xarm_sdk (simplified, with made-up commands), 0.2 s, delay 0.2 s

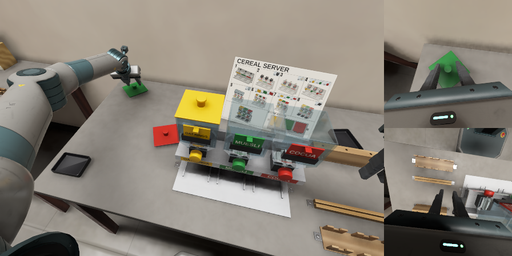R 437 -346 238, 0 0 -100, 0 100 0, 29. L 880 532 46, 55 18 -82, 31 -95 0, 50. Base. Camera 132 19 636, 64 16 -75, 24 -97 0
right.set_servo_cartesian([437.2, -346.0, 237.7, 179.9, -0.1, -179.9])
right.set_gripper_position(191)
left.set_servo_cartesian([879.8, 531.8, 46.2, -179.8, -35.1, 17.9])
left.set_gripper_position(333)
base.move(0.0, 0.0, 0.0)

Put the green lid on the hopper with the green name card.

right.set_servo_cartesian([437.1, -345.9, 237.7, 179.9, -0.1, -179.9])
left.set_servo_cartesian([880.2, 531.6, 26.7, -179.8, -35.2, 17.9])
base.move(0.1, 0.1, 0.0)
